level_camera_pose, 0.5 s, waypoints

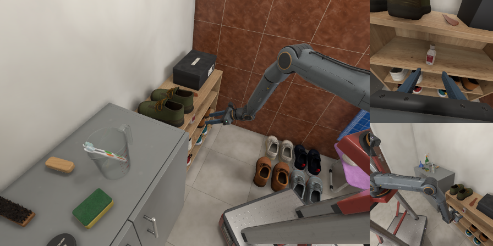R 196 922 979, -74 56 36, 43 -1 90, 70. Camera 1427, 3 70 71, 100 -4 0
R549731495426556536543499590070

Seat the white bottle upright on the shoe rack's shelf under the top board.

R550730494425556536543499590070
